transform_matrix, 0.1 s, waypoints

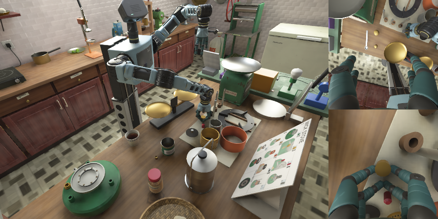R 528 -26 25, 0 0 -100, 99 11 0, 26, tips 19 -22 130, 19 21 131, -19 6 126, -19 -6 126. L 435 185 418, 0 0 -100, 0 -100 0, 112, tips 19 66 131, 19 -66 131, -19 -66 131, -19 66 131. Base. Camera 676 -944 815, -34 72 -61, 92 39 -5
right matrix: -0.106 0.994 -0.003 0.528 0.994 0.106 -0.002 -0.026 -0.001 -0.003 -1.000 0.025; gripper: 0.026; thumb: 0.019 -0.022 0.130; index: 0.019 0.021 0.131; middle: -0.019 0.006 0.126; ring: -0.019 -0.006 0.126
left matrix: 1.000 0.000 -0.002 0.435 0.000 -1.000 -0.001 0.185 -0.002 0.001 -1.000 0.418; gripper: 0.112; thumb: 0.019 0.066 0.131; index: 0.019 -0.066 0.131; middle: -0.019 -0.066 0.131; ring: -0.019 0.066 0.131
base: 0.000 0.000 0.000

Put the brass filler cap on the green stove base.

right matrix: -0.108 0.994 0.000 0.527 0.994 0.108 -0.006 -0.027 -0.006 0.000 -1.000 0.036; gripper: 0.012; thumb: 0.019 -0.006 0.125; index: 0.019 -0.004 0.121; middle: -0.019 -0.002 0.122; ring: -0.019 0.002 0.122
left matrix: 1.000 0.000 -0.001 0.435 0.000 -1.000 0.000 0.184 -0.001 0.000 -1.000 0.418
base: 0.000 0.001 0.000
